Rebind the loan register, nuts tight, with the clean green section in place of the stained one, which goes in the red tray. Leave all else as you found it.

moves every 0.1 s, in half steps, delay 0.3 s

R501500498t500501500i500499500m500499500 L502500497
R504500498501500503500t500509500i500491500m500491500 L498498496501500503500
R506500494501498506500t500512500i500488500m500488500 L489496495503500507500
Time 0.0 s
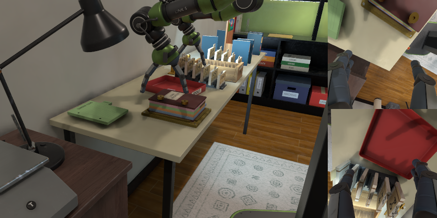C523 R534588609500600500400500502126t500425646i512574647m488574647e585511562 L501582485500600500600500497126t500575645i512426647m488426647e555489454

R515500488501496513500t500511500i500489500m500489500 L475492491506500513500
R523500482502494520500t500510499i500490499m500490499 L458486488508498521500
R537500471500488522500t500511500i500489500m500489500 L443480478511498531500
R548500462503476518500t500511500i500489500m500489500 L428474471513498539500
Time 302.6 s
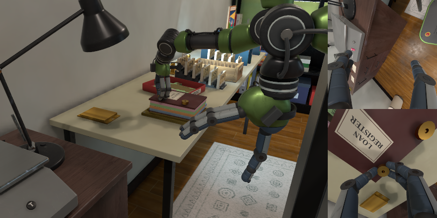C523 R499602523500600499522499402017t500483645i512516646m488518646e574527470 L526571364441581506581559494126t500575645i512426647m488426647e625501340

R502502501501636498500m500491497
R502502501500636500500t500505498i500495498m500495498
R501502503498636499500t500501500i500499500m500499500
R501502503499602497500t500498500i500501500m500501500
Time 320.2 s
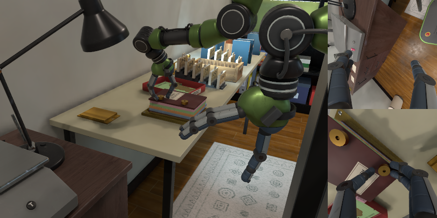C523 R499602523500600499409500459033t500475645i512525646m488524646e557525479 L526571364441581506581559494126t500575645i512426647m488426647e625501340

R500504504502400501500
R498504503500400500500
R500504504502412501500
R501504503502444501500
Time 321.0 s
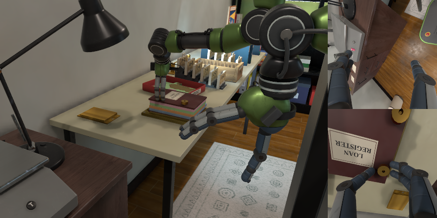C523 R499602523500600500490500400033t500475645i512525646m488524646e571527471 L526571364441581506581559494126t500575645i512426647m488426647e625501340

Rt500508498i500494499m500494499
Rt500503500i500496500m500496500
Rt500503501
Rt500502502i500497501m500502501
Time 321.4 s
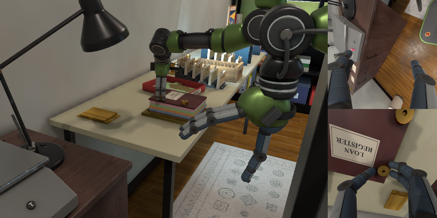C523 R499602523499600500493500400027t500477645i512522646m488521646e572527471 L526571364441581506581559494126t500575645i512426647m488426647e625501340

Rt500503501i500496501
Rt500504498i500497499m500496499
Rt500513494i500490496m500488496
Rt500517492i500486494m500484495
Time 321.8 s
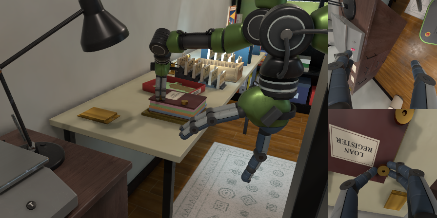C523 R499602523499600500493500400021t500481645i512518646m488520646e572527471 L526571364441581506581559494126t500575645i512426647m488426647e625501340

Ri500487495m500486495
Rt500516493i500487495m500486495
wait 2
R499502502500514500500
R499502502498530499500
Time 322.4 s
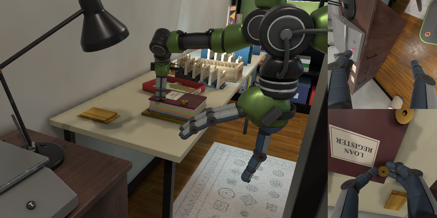C523 R499602523499600500493500400017t500484644i512516646m488519646e572527471 L526571364441581506581559494126t500575645i512426647m488426647e625501340

R501502503498544499500
R501502503500548500500t500518492i500486495m500484495
R501502503500548500500t500521490i500485493m500481493
R501502503500548500500t500523489i500483493m500479492
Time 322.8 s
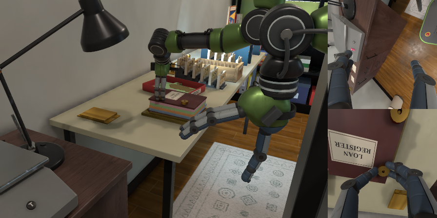C523 R499602523499600499479499402017t500484644i512515646m488519646e570527472 L526571364441581506581559494126t500575645i512426647m488426647e625501340

R501502503498548499500
R501502503498548499500
R501502503499548497500
R501502503501546498500
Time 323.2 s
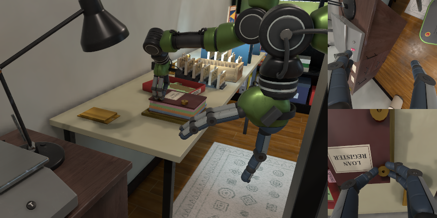C523 R499602523499600499451499413016t500484644i512515646m488519646e565526474 L526571364441581506581559494126t500575645i512426647m488426647e625501340

R501502503500536500500
R501502503500526500500
R501502503500520500500
R501502503500518500500
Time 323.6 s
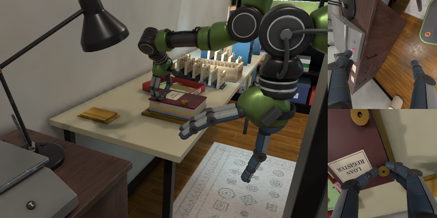C523 R499602523499600500430499429016t500484644i512515646m488519646e561526476 L526571364441581506581559494126t500575645i512426647m488426647e625501340

R501502503500516500500
R501502503498516499500
R501502503498516499500
R501502503500518500500
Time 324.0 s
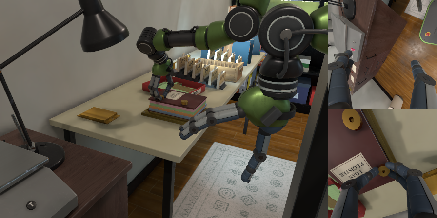C523 R499602523499600500423499436016t500484644i512515646m488519646e560526477 L526571364441581506581559494126t500575645i512426647m488426647e625501340

R501502503500518500500
R501502503500518500500
R501502503500516500500
R501502503500516500500
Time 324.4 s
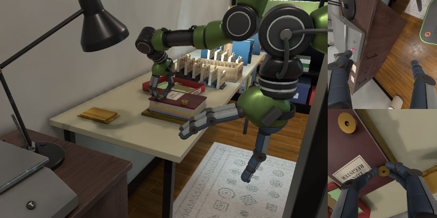C523 R499602523499600499418499443016t500484644i512515646m488519646e559526478 L526571364441581506581559494126t500575645i512426647m488426647e625501340

R501502503500516500500
R501502503498518499500
R501502503498518499500
R502502504500518500500
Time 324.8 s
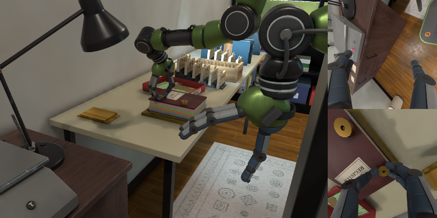C523 R499602522499600500412499452015t500484644i512515646m488519646e557525479 L526571364441581506581559494126t500575645i512426647m488426647e625501340

R502502504501518498500
R501502503500516500500
R502502504500498500500
hold
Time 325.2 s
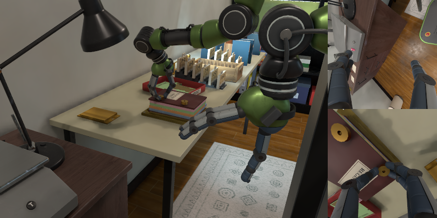C523 R499602522499600499408499462015t500485644i512515646m488519646e556525480 L526571364441581506581559494126t500575645i512426647m488426647e625501340

hold
hold
hold
Rt500517492i500486494m500482493
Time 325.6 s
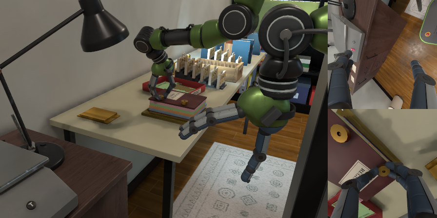C523 R499602522499600499408499460015t500485644i512515646m488519646e556525480 L526571364441581506581559494126t500575645i512426647m488426647e625501340

Rt500507497i500494498m500493498
Rt500499500i500501500m500501500
Rt500498500i500502500m500502500
Rt500497500i500503500m500502500
R501504503t500496500i500504500m500503500
Rt500493501i500508500m500505500
Rt500493501i500509500m500505500
Rt500494501i500506500m500502500
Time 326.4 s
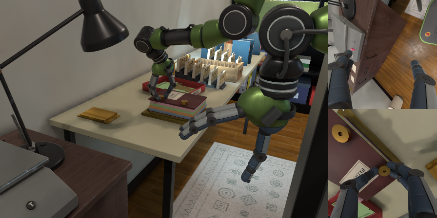C523 R500602522499600500408499461022t500482644i512518646m488523647e556525480 L526571364441581506581559494126t500575645i512426647m488426647e625501340

Ri500502500
hold
Rm500499500
Rt500499500
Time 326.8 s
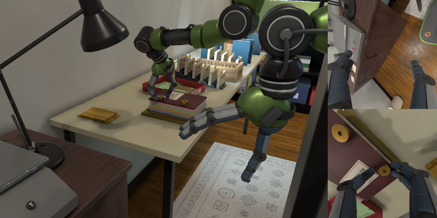C523 R500602523499600500408499461036t500474645i512526646m488527647e556525480 L526571364441581506581559494126t500575645i512426647m488426647e625501340

hold
R501504506501496498500
R501504506501464498500
R500504504500426500500
R501504503500398500500
R501502503500390500500
R501502503500420500500
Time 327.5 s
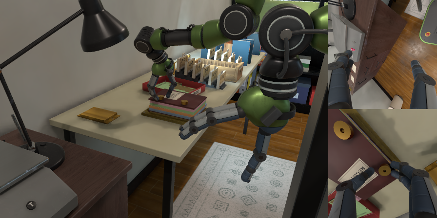C523 R500602523500600500413500451036t500473645i512526646m488526647e557525479 L526571364441581506581559494126t500575645i512426647m488426647e625501340

R501502503502456501500
hold
hold
hold
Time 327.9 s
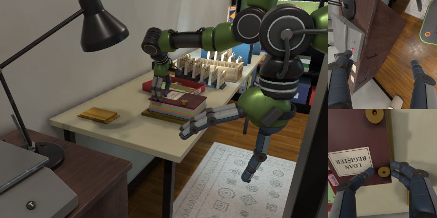C523 R500602523500600500455500411036t500473645i512526646m488526647e566527474 L526571364441581506581559494126t500575645i512426647m488426647e625501340

hold
R501504503
hold
R501506503
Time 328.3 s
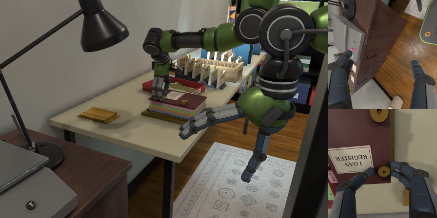C523 R499602523500600500456500410036t500473645i512526646m488526647e567527473 L526571364441581506581559494126t500575645i512426647m488426647e625501340

hold
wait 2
R501494503t500496500i500503500m500503500
R501482503t500488500i500512500m500512500
R503464502
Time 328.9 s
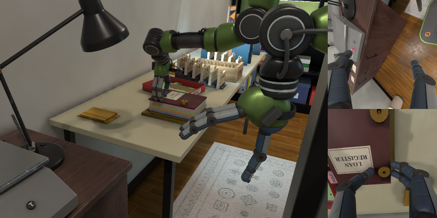C523 R500602523500600500456500410036t500473645i512526646m488526647e566527473 L526571364441581506581559494126t500575645i512426647m488426647e625501340

R506448502
R519440503
R537442502
R566454501498500499500
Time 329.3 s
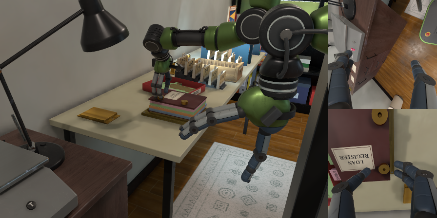C523 R500598523500600500456500410056t500463645i512535646m488536647e567527473 L526571364441581506581559494126t500575645i512426647m488426647e625501340

R590466500
R609476500
R616480500
R619482500
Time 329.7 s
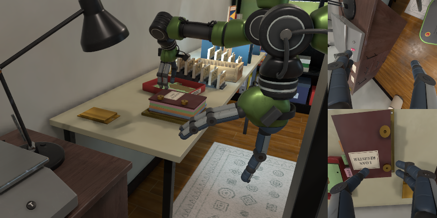C523 R507588523500600500456500410060t500461645i512538646m488538647e573527470 L526571364441581506581559494126t500575645i512426647m488426647e625501340

R614484499
R603486499
R585488500
R563492502
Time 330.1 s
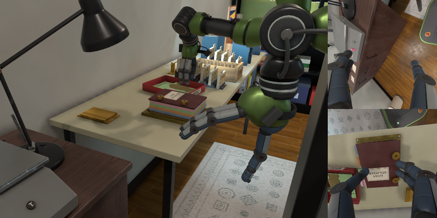C523 R530583522499600500456500410060t500461645i512538646m488538647e589524456 L526571364441581506581559494126t500575645i512426647m488426647e625501340

R541498502
R521502504
hold
hold
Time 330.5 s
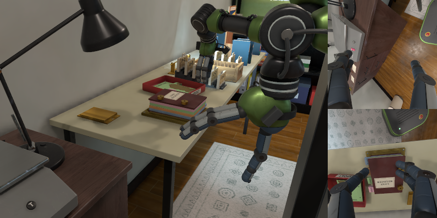C523 R542581522499600500456500410060t500461645i512538646m488538647e593522448 L526571364441581506581559494126t500575645i512426647m488426647e625501340

hold
hold
hold
hold
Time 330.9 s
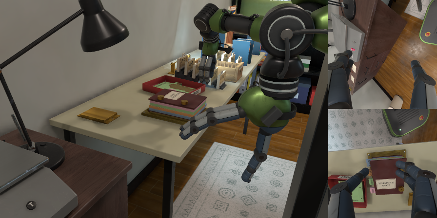C523 R544581522500600500456500410060t500461645i512538646m488538647e593521446 L526571364441581506581559494126t500575645i512426647m488426647e625501340

hold
hold
hold
hold
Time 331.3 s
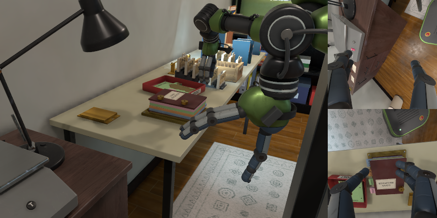C523 R544581522500600500456500410060t500461645i512538646m488538647e593521446 L526571364441581506581559494126t500575645i512426647m488426647e625501340

hold
hold
hold
hold
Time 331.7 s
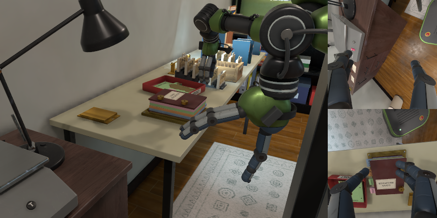C523 R544581522500600500456500410060t500461645i512538646m488538647e593521446 L526571364441581506581559494126t500575645i512426647m488426647e625501340

done
